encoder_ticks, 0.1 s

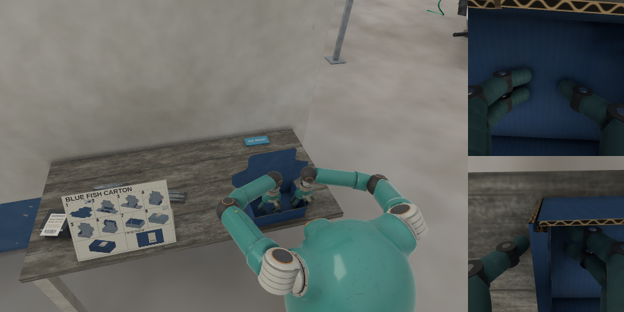R joints 61 44 -54 103 64 -96 -20, 435 -143 31, 0 -2 -100, 10 99 -2, 36, tips 0 -26 145, 12 26 146, -12 26 146. L joints 83 28 -78 81 76 -79 -26, 477 9 18, 2 -1 -100, 11 99 -1, 30, tips 0 23 144, 12 -23 145, -12 -26 146. Torso joints 470. Base. Camera -284 518 1236, 67 -28 -69, -37 -93 2
2742,2545,1431,3222,2781,956,1821,36,0,-26,145,12,26,146,-12,26,146,2990,2362,1165,2964,2912,1152,1755,30,0,23,144,12,-23,145,-12,-26,146,470,0,0,2048

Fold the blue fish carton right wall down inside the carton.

2744,2544,1432,3220,2783,955,1821,36,0,-27,145,12,26,147,-12,26,147,2985,2360,1161,2958,2907,1157,1754,38,0,27,146,12,-27,147,-12,-27,146,470,0,0,2048
